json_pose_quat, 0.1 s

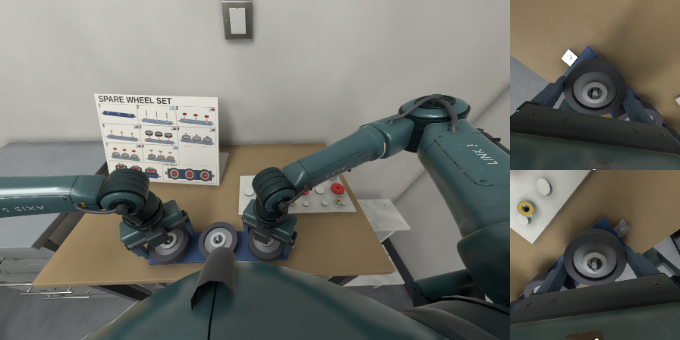R 291 -77 41, 0 0 -100, -61 -80 0, 100. L 325 171 46, 0 0 -100, 38 -92 0, 99. Base. Head -10 45. Camera 110 -14 484, 70 -12 -70, -17 -99 0
{"right": {"position": [0.291, -0.077, 0.041], "rotation": [0.002, -0.948, 0.319, 0.001], "gripper": 0.100}, "left": {"position": [0.325, 0.171, 0.046], "rotation": [0.001, -0.981, -0.196, 0.000], "gripper": 0.099}, "base": [0.000, 0.000, 0.000], "head": [-0.172, 0.781]}

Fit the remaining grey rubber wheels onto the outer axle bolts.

{"right": {"gripper": 0.090}, "left": {"position": [0.325, 0.171, 0.043], "gripper": 0.090}}
